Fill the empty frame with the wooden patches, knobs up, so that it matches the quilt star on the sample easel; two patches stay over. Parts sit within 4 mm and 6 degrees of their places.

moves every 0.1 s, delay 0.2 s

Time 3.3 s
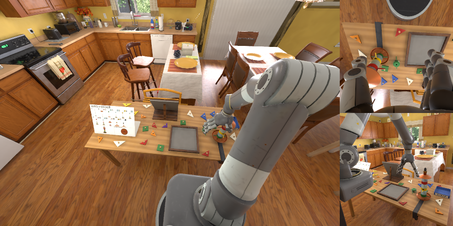C548 R586679368500600500401500511152t500408676i530590678m500590678r470590678e562539303

hold
Ri500503499r500503499
Ri500513494r500513494
Ri500520490r500520490
Ri500528483r500528483
Ri500522485r500522485
Ri500512491r500512491
Ri500506495r500506495
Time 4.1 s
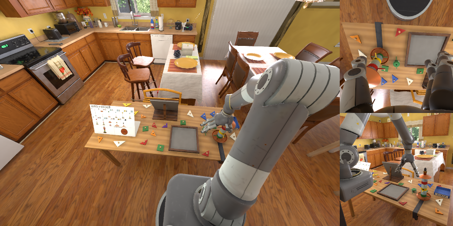C548 R586679368500600500401500511152t500407676i530615665m500590678r470615665e562539303

Ri500503497r500503497
hold
Ri500502498r500502498
Ri500504496r500504496
R500501499i500504496r500504496e495500503
R499502498499500500500e491501505
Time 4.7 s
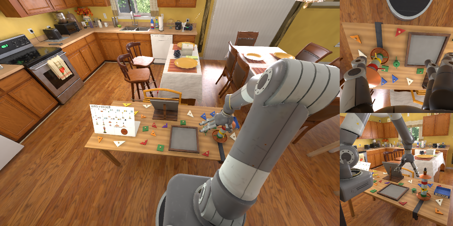C548 R586679368500600500401500511152t500407676i530622660m500590678r470622660e562539303

R498502499i500504496r500504496e490501506
R499501499e488501506
Re486501507
R500500500e486501506
R500499501e487501506
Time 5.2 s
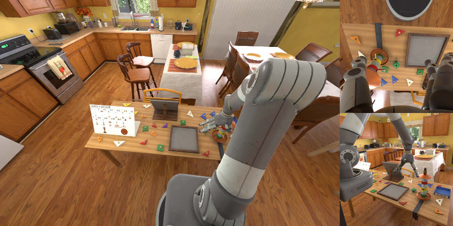C548 R586680367500600499401500511152t500407676i530622660m500590678r470622660e558539305

R501498501e488501504
R501498502501500500500e490501503
Re493500502
R500499501
hold
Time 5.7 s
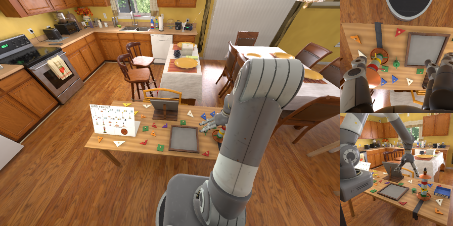C548 R586679368500600500401500511152t500407676i530622660m500590678r470622660e551540308

hold
R499493501500502500500t500502500i500503497m500498500r500503497
R496484504500505500500t500511500m500489500
R489473511500512500500t500512500m500488500
R483466519500520500500t500510499m500489499
R476461529500529500500t500508499m500490499
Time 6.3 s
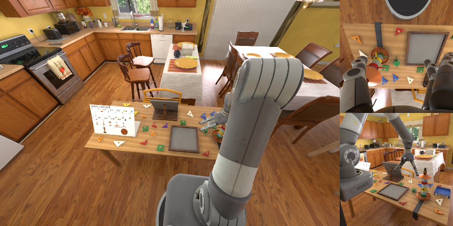C548 R585676368500600500401500515152t500411677i530621660m500586679r470621660e549539306

R470461535500536501500t500507500m500489500
R466466538500539501500t500507500m500488500
R466474538500540501500t500507500m500488500e477507512
R466485539500541501500t500507500m500495500
R465494540501540500500t500508500m500495500
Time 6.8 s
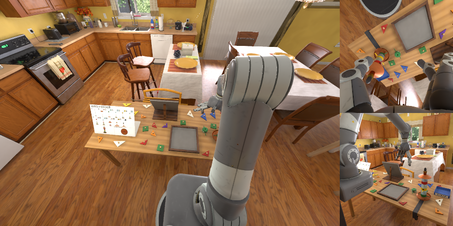C548 R572656384499600501425499566119t500425676i530621660m500567678r470621660e540537304

R465499540501540500500t500508499m500496500
R466500539501541501500t500509499
R466501538502541500500t500501500i500503497m500494500r500503497
R466501539502540500500t500508501i500501499m500482499r500500499
R465500539502540500500t500502500i500504496m500501500r500504496e472530525
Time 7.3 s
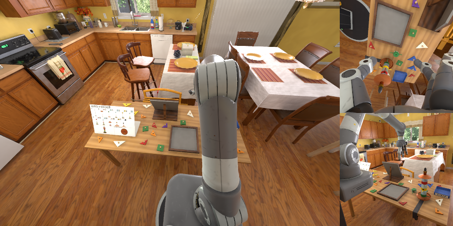C548 R553651406500600502495498600099t500436676i530621660m500558678r470621660e527546317

R466500539501540500500t500503500i500503497m500505500r500503497e473534525
R466501539502541500500i500505496r500503497e477538526
R467501538502540499500m500504500r500503497
R470500534501535499500r500503497
R474500531501532500500i500504496
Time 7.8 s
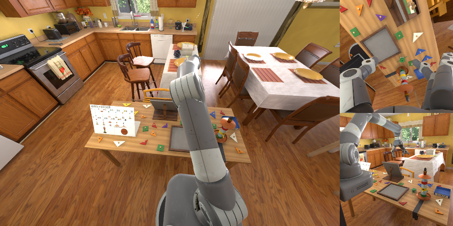C548 R534651428503600502567496574093t500440676i530620661m500556678r470618663e513564331

R479501527502528500500r500505496
R483500522501522500500i500503497
R486499518501518501500i500504496
R491500513501512501500r500505496
R496500507501506500500r500505496
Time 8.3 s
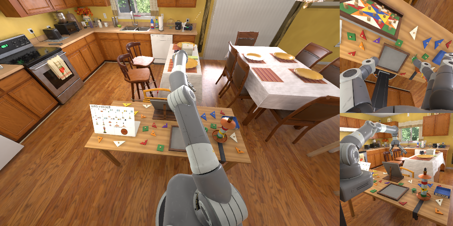C548 R520651444506600500597494525094t500440676i530622660m500557678r470619662e513587345

R499500503500503501500i500503497
R500499501500501501500
hold
hold
R500501499500498500500t500502500m500497500
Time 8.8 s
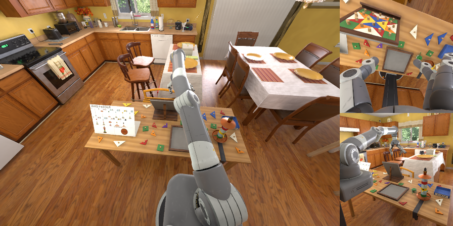C548 R517651447506600500599494512094t500440676i530621660m500557678r470624657e519595349

R501502498500495500500t500511500m500489500
R500503495499487500500t500512500m500488500
R499503492499479500500m500488500
R499504489499470499500t500511500m500488500
R498505487498463499500t500511500m500488500
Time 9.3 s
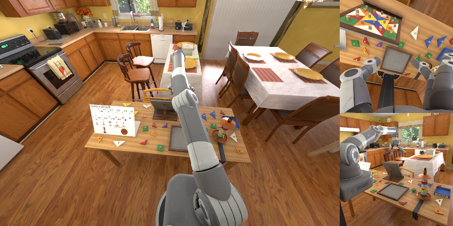C548 R517652446506600500597494522079t500447676i530621660m500549678r470625657e516592348

R498506486497461498500t500512500m500488500
R500507485498460498500t500512500m500488500
R500509484498459498500t500513500m500488500
R501509484498458497500t500513500m500495500e492479485
R502510485499458497500t500506500m500495500e494479485
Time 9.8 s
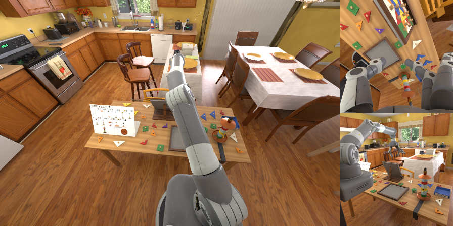C548 R516656439507600501561495579046t500462676i530621660m500532678r470625657e509580340

R503510486499459497500t500506500m500496500
R505510486500459497500t500505498i500503497m500491497r500498502
R508511487500459497500t500503500i500504496m500498500r500499500
R511512490500459498500i500503497
R513512495501460498500i500503497r500501499
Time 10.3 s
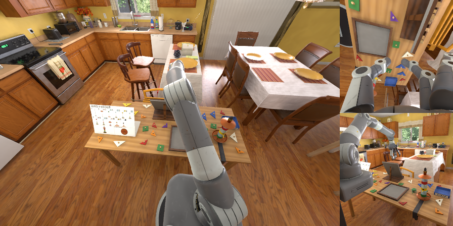C548 R518662432510599507485495599024t500474676i530621661m500522678r470625657e508567332

R515511499501460497500r500503497
R515512502502459498500i500503497r500503497
R514515505502459499500i500503497r500505496e524496504
R515519506502459499500i500506494r500503497
R514529507503459499500i500507494
